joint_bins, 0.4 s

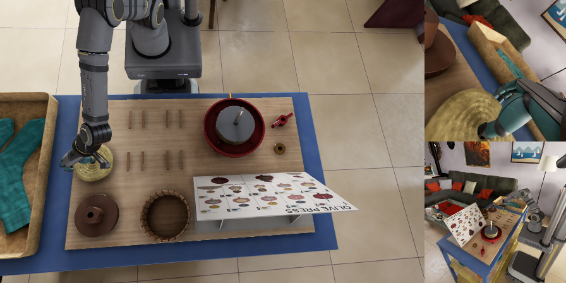R joints 23 38 7 95 -62 42 104, 520 -232 857, 1 -4 -100, 26 -97 4, 50, tips 13 8 105, 18 71 105, 3 72 105. Torso joints 521. Base. Camera 725 112 1692, -30 11 -95, 8 99 9

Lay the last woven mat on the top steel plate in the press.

132 114 133 126 141 138 110 112 127 129 127 127 127 128 128 126 128 128 128 128 128
